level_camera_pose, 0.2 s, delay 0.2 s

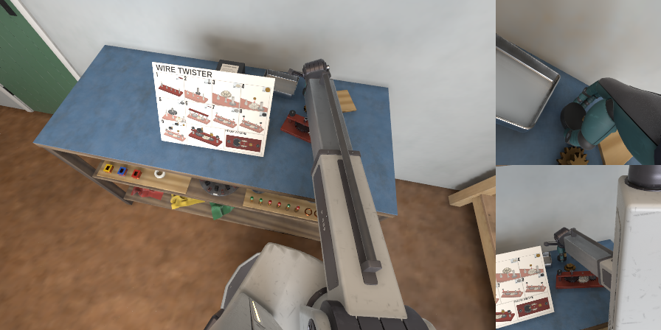R 274 787 771, 0 100 0, 48 0 88, 46, tips 15 14 122, 24 76 123, 6 76 123, -8 29 69, -16 29 60. Base. Head 34 63. Camera 1663, 0 89 45, 100 0 0
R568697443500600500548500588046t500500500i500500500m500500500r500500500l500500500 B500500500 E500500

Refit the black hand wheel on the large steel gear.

R564688424500600500548500588031t501519496i499490498m500489497r500499496l500501498
